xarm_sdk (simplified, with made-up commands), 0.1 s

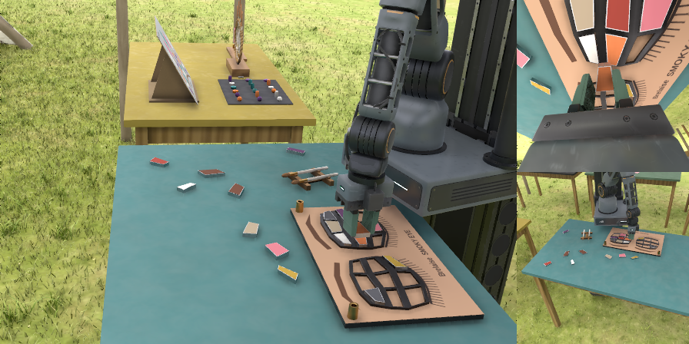R 321 178 870, 0 -1 -100, -99 13 0, 30. Base. Camera 1001 1039 1441, -42 -81 -40, -90 44 5
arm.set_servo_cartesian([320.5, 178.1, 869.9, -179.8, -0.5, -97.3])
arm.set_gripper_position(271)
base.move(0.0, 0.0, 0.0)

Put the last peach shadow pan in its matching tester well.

arm.set_servo_cartesian([322.8, 230.3, 862.2, -179.9, 0.0, -94.1])
arm.set_gripper_position(0)
base.move(0.1, 0.0, 0.0)
